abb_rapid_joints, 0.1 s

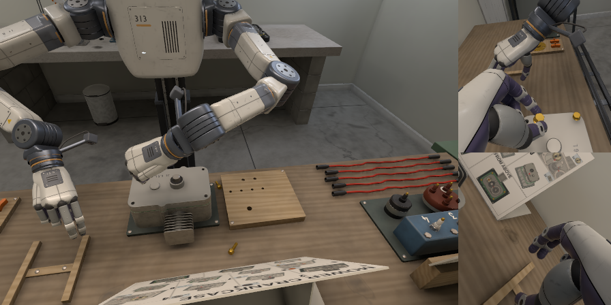R joints 69 57 -92 105 29 -34 48, 606 -210 105, 29 0 -96, 84 48 26, 57, tips 15 10 124, 24 83 125, 7 83 126, -10 40 66, -22 39 60. L joints 70 20 -71 73 111 -70 -23, 530 -42 195, -46 -19 -87, -27 96 -7, 1, tips 15 -37 124, 16 -61 126, 7 -44 67, -10 -42 60, -22 -41 54. Torso joints 784. Base. Camera 991 80 604, -76 14 -63, 16 99 3
T_ROB_R: MoveAbsJ [68.7,56.6,-92.0,104.8,28.6,-33.7,48.1], vmax, fine, tool0;
T_ROB_R: g_MoveTo 57.1;
T_ROB_R: Set_thumb [15.2,10.5,124.0];
T_ROB_R: Set_index [23.9,82.6,125.4];
T_ROB_R: Set_middle [6.7,82.5,125.6];
T_ROB_R: Set_ring [-10.2,40.1,65.9];
T_ROB_R: Set_little [-21.6,39.2,60.0];
T_ROB_L: MoveAbsJ [69.9,20.1,-71.0,72.5,111.4,-69.6,-22.8], vmax, fine, tool0;
T_ROB_L: g_MoveTo 0.8;
T_ROB_L: Set_thumb [15.3,-36.8,124.4];
T_ROB_L: Set_index [15.7,-61.0,126.1];
T_ROB_L: Set_middle [6.8,-44.3,67.3];
T_ROB_L: Set_ring [-10.0,-41.5,59.6];
T_ROB_L: Set_little [-21.7,-40.7,53.9];
Set_torso [783.8];
Set_base [0.0,0.0,0.0];

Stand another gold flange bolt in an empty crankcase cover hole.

T_ROB_R: MoveAbsJ [68.7,56.7,-92.0,104.7,28.6,-33.6,48.1], vmax, fine, tool0;
T_ROB_R: g_MoveTo 57.4;
T_ROB_R: Set_thumb [15.3,10.3,123.9];
T_ROB_R: Set_index [24.0,82.8,125.5];
T_ROB_R: Set_middle [6.6,83.1,124.8];
T_ROB_R: Set_ring [-10.3,40.8,65.0];
T_ROB_R: Set_little [-21.6,39.5,59.3];
T_ROB_L: MoveAbsJ [69.3,15.8,-69.9,63.5,115.0,-72.0,-19.9], vmax, fine, tool0;
T_ROB_L: g_MoveTo 0.0;
T_ROB_L: Set_thumb [15.7,-42.1,123.0];
T_ROB_L: Set_index [16.5,-54.6,124.0];
T_ROB_L: Set_middle [6.7,-44.3,67.4];
T_ROB_L: Set_ring [-10.3,-41.8,59.3];
T_ROB_L: Set_little [-21.0,-40.7,53.3];
Set_base [0.0,0.1,0.0];
